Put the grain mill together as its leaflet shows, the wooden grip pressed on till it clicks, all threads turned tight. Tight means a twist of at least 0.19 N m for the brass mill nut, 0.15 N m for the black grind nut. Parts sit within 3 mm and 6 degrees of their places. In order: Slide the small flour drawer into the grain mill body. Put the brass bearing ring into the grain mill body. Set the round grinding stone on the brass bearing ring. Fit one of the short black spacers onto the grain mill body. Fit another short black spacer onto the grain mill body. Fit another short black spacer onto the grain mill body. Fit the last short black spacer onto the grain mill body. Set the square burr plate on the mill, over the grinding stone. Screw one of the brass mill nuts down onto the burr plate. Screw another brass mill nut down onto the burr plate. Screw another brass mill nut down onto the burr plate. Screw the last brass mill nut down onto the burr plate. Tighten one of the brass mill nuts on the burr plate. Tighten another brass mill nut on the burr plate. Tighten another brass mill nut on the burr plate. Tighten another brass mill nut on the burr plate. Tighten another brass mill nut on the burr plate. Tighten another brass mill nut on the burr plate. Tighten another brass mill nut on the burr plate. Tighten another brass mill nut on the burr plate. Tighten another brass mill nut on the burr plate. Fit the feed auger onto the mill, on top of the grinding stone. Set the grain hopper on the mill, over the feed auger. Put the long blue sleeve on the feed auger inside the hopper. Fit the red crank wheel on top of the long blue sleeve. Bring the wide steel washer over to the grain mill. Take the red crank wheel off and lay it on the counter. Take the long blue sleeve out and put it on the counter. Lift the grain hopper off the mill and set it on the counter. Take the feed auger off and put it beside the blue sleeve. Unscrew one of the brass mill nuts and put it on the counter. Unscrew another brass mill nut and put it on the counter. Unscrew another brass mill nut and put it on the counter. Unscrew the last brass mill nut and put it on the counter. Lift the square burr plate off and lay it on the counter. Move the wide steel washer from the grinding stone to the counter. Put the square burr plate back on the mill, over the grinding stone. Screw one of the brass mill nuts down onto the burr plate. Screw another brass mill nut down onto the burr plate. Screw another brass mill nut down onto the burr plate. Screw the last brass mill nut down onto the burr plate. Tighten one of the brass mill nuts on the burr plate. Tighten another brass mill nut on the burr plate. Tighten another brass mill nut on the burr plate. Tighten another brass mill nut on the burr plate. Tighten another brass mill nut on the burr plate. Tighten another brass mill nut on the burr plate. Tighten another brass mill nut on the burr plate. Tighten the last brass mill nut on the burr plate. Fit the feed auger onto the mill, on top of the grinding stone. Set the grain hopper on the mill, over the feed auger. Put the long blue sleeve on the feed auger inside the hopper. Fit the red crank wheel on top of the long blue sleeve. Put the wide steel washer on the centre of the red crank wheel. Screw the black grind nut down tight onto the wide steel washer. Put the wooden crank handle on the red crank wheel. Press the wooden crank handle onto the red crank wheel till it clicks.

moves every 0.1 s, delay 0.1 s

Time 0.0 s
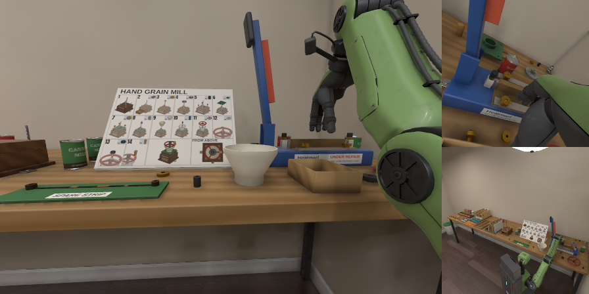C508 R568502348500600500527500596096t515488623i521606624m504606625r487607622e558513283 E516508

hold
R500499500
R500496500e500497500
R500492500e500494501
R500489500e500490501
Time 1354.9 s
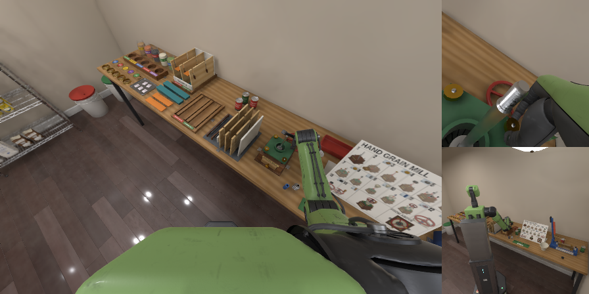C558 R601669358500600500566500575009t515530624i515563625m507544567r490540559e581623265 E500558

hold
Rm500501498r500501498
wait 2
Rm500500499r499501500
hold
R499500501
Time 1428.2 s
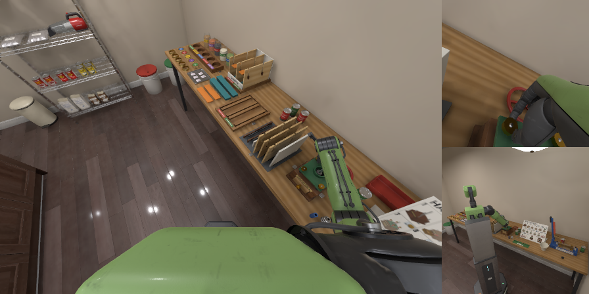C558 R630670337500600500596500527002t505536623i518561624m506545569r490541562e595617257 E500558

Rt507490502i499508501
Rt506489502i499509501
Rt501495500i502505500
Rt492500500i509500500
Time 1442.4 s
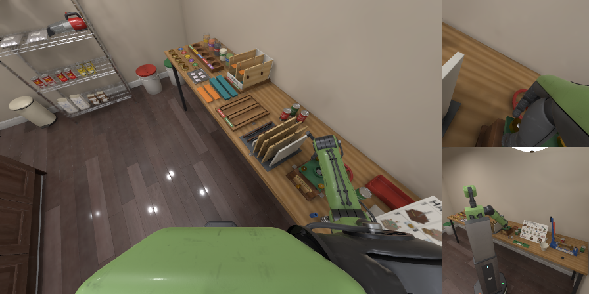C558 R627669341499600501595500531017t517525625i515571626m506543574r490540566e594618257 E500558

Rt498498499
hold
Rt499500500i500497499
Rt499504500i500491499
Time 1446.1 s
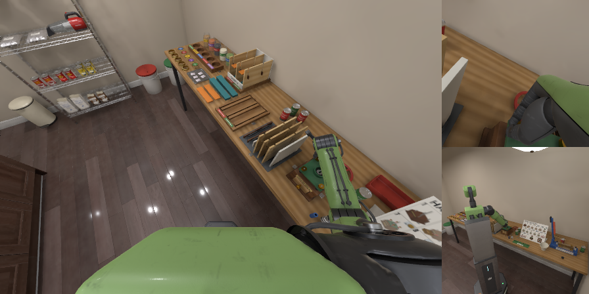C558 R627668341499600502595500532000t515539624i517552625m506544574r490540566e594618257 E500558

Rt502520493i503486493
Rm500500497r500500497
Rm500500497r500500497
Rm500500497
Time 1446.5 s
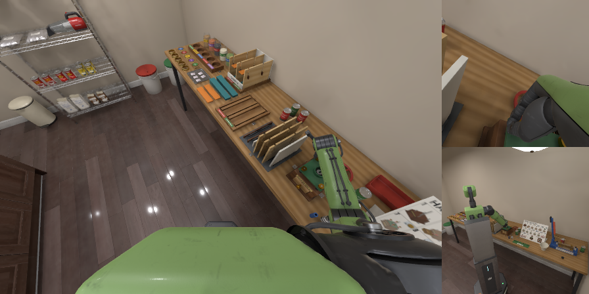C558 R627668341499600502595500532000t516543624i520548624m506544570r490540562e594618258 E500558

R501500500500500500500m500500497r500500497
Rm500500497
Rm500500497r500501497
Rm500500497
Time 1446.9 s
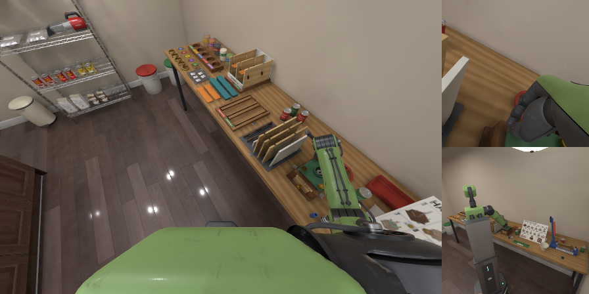C558 R626668341499600502595500532000t514543624i520550624m506544567r490540559e594618258 E500558

Rm500500497r500501498
R501499498t503514494i499489495
R501496498499501500500t502503498i498498498m500500503r500499502
R501492498t502488500i497512501m500500506r500499506
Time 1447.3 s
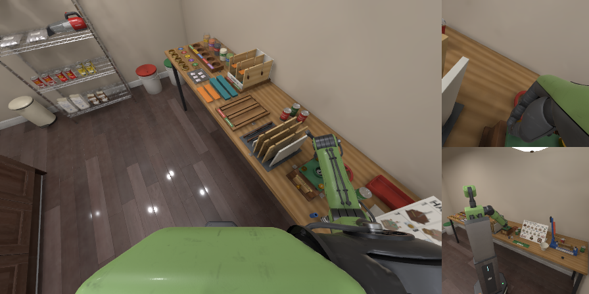C558 R626668341499600502595500532000t514542624i520550624m506544563r490541557e594618258 E500558

R501491499498501499500t502481501i497520502m500500506r500499508
R502492499i498519502m500500506
R502495499499502500500i498511500m500500505
R502497497500503500500m500499503r500500501
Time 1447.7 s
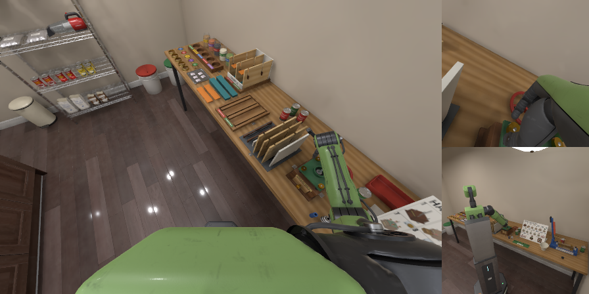C558 R627665341500600500595500530016t515525625i516569626m506544571r490540565e594617259 E500558

R503499496500503500500m500500502r500500501
R503499496500503500500
R503500496500503500500
R503500496500503500500
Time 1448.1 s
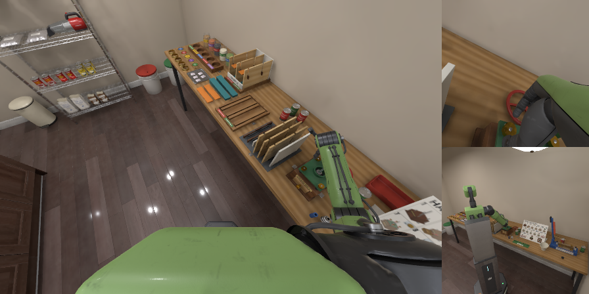C558 R628664340500600500597500526020t515523625i515571625m506544574r490540566e595617259 E500558

R503500496500503500500
R502499497500503500500
hold
hold
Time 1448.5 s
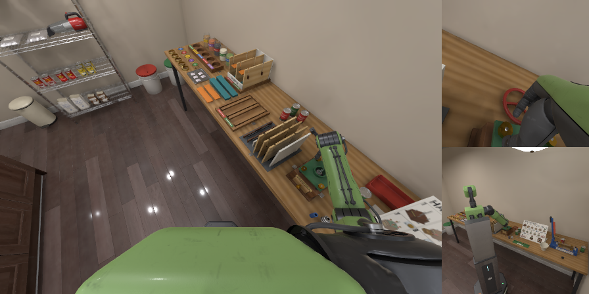C558 R629664338500600500598500521020t515523625i515571625m506544574r490540566e596616258 E500558

hold
R500505500500498500500
R500510500500496500500
R499512500500495500500
R499510501500496500500
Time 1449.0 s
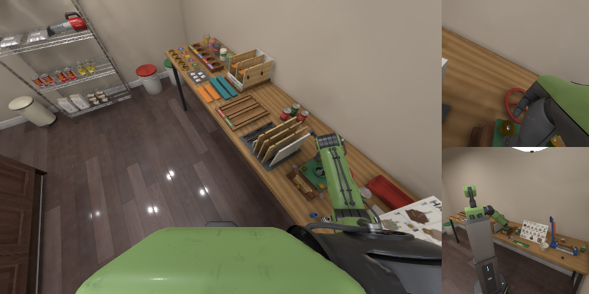C558 R629667338500600500597500525020t515523625i515571625m506544574r490540566e596617258 E500558

R499507500
R499502500500499500500
R500500500
hold
Rt500506500i500497501
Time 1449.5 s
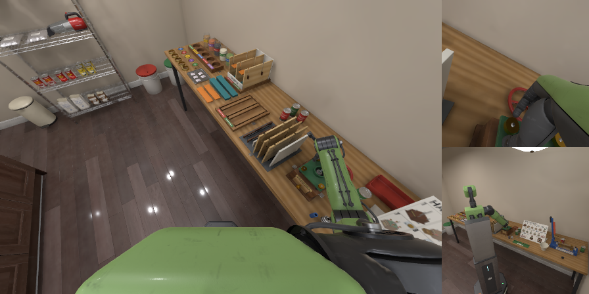C558 R629669338500600500596500528020t515523625i515571625m506544574r490540566e595617257 E500558

hold
Rt500506500i500495500
Rt500505500i500493500
Rt500500499i500493500
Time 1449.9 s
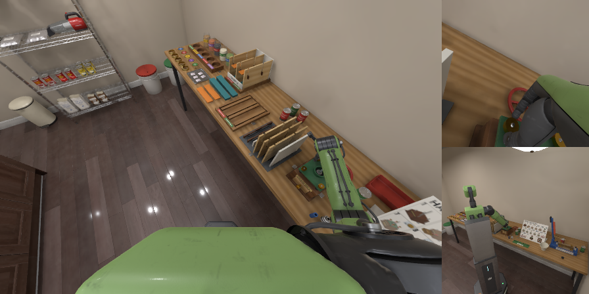C558 R629669338500600500596500528012t515528625i516567626m506544574r490540566e595617257 E500558

Ri500494500
Rt500505499i500495499
Rt500512498i501490497m500500498r500500498
Rt501519495i502485494m500500497r500500497
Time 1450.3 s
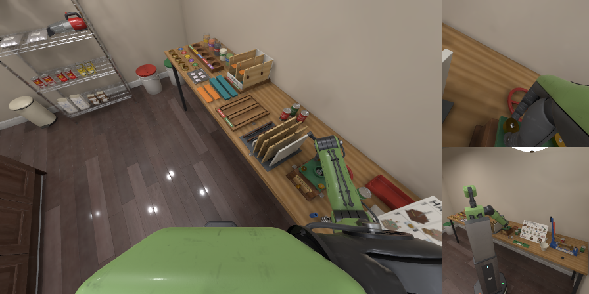C558 R629669338500600500596500528010t515528624i515563626m506544574r490540566e595617257 E500558

Rt502520494i503483494m500500497
Rt502520494i503482494m500500497r500500497
Rt502519494i503482494m500500497r500500497
Rm500500497
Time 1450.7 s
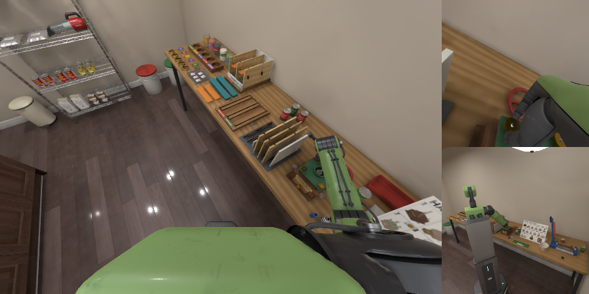C558 R629669338500600500596500528008t515530624i515562626m507544570r490540562e595617257 E500558

Rm500500497r500500497
hold
Rm500500497r500501497
hold
Rm500500497r500501498
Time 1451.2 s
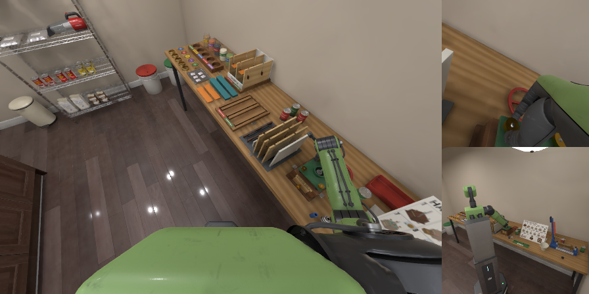C558 R629669338500600500596500528008t515530624i515562626m507544566r490541558e595617257 E500558

hold
hold
Rm500501498r500501499
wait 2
Rt501509497i502491497m500499502r500499501
Rt500496500i500504500m500499503r500499503
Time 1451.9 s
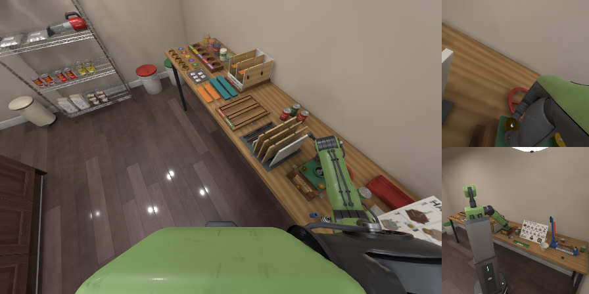C558 R629669338500600500596500528009t515530624i515562626m507545562r490542556e595617257 E500558

Rt498495500i501505500m500499504
Rt493497500i506503500m500500503r500499503
Rt488502500i511498500
Rt487506500i513494500m500500502r500500502
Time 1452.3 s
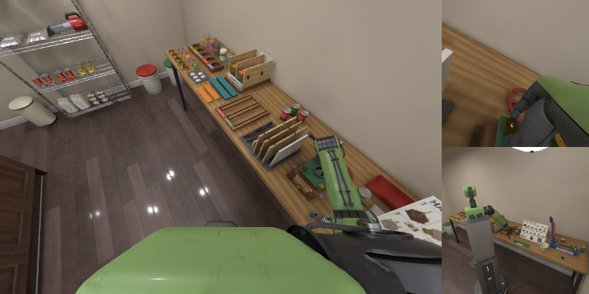C558 R629669338500600500596500528014t511526624i519566626m507544567r490541559e595617257 E500558

Rt491508500i508493500
Rt500511500i501490499m500500502
Rt509515498i494485496r500500501
Rt514517497i492483494
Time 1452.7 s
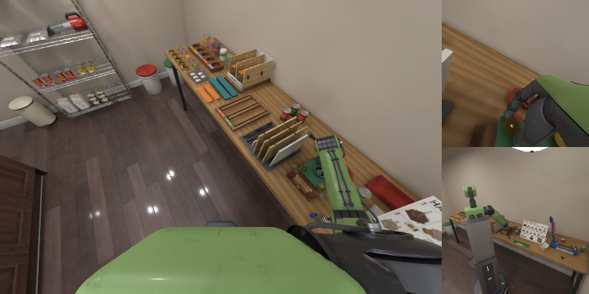C558 R629669338500600500596500528000t502535625i529558626m507544569r490541561e595617257 E500558

Rt515510499i493487495
Rt514510498m500500501r500500501
Rt514511497i493486494
Rt515512496
Rt516513495i494485493
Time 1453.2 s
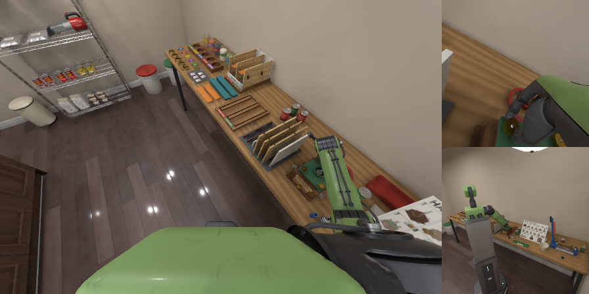C558 R629669338500600500596500528001t503535624i525558626m507544570r490541562e595617257 E500558

Rt516514495i494484493
Rt517515495
Rt517516495
Ri500483494
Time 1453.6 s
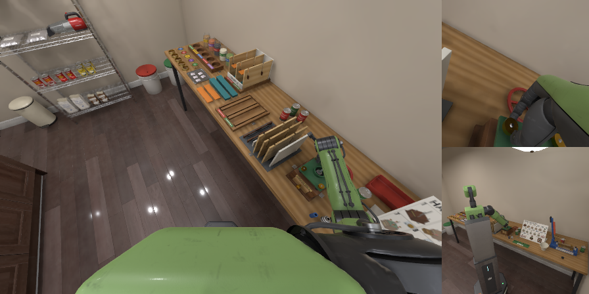C558 R629669338500600500596500528004t509534624i517561626m507544570r490541562e595617257 E500558

Rt508496501i498503500
Rt508493501i498506500
Rt507492501i498506500
Rt500496500i502503500
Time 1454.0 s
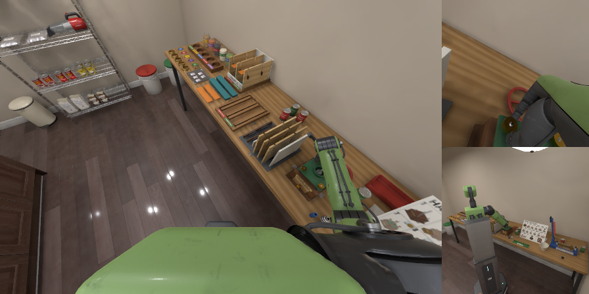C558 R629669338500600500596500528013t516527625i515566626m507544570r490541562e595617257 E500558

Rt490500500i509499500
Rt485505500i513495500
Rt487508500i513493500
Rt496510499i505492499
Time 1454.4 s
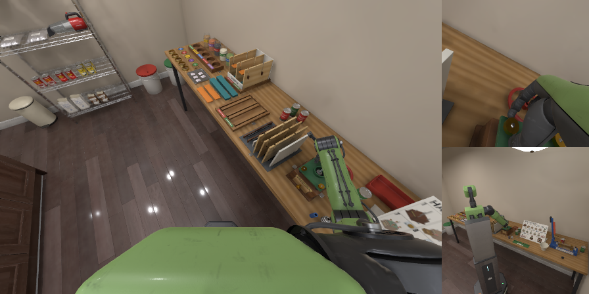C558 R629669338500600500596500528011t504528625i526563626m507544570r490541562e595617257 E500558

Rt506513499i497487497
Rt513516497i492483494
Rt515510499i492486495
hold
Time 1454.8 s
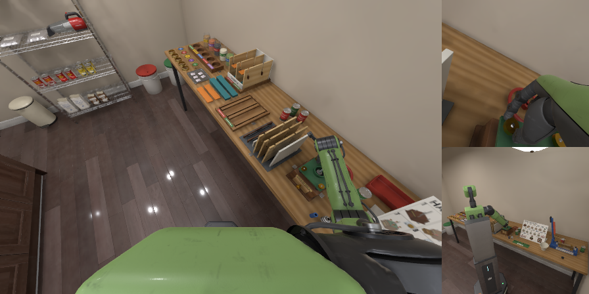C558 R629669338500600500596500528000t504536625i528557626m507544570r490541562e595617257 E500558

Rt514510498
Rt514511497i495486494
Rt515512497i495486494
Rt515513496i494485493
Rt515514496
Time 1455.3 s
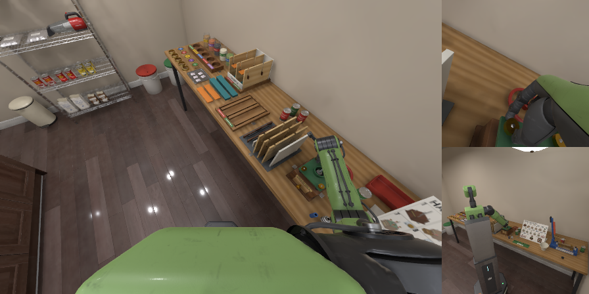C558 R629669338500600500596500528002t504534624i525559626m507544570r490541562e595617257 E500558

Rt515514495
Rt516515495i497484493
Rt504497501i498501500
Rt502494501i500504500
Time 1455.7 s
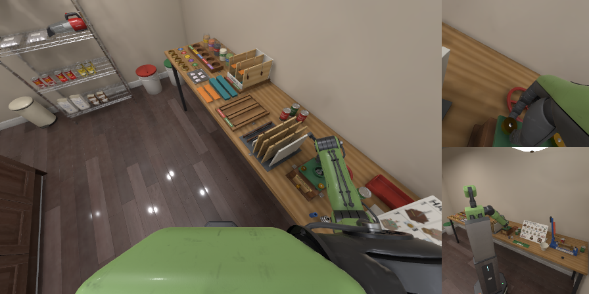C558 R629669338500600500596500528003t508534624i520560626m507544570r490541562e595617257 E500558

Rt501493500i501505500
Rt500496500i503503500
Rt496500500i506500500
Rt492503500i509497500
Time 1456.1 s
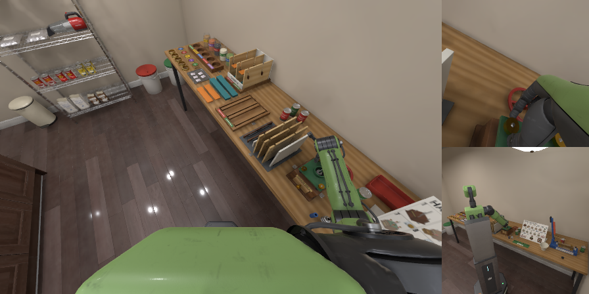C558 R629669338500600500596500528013t509527624i520565626m507544570r490541562e595617257 E500558

Rt491506500i509494500
Rt495507500i504493500
Rt503510500i497490498
Rt511515498i492485495
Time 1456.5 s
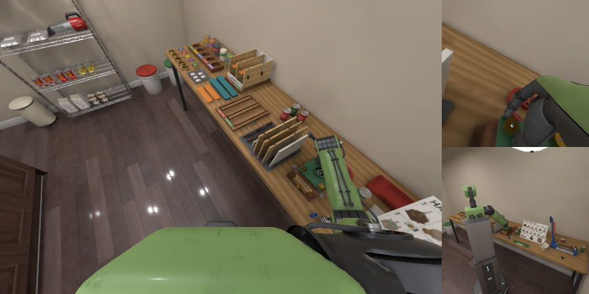C558 R629669338500600500596500528005t500532624i531560626m507544570r490541562e595617257 E500558

Rt513516497i491483494
Rt515510498i494487495
Ri495487495
Ri496487495
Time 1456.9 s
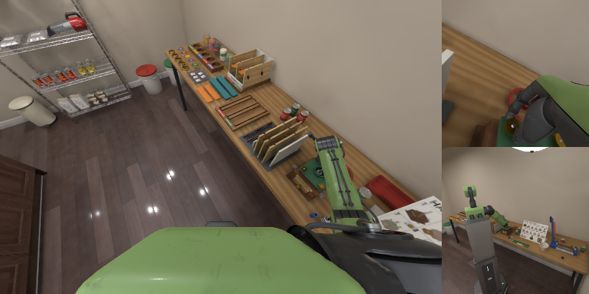C558 R629669338500600500596500528000t503536624i526558626m507544570r490541562e595617257 E500558

Ri495487495
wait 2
Rt514512497i495486494
hold
Ri495486494
Rt500498500i500502499
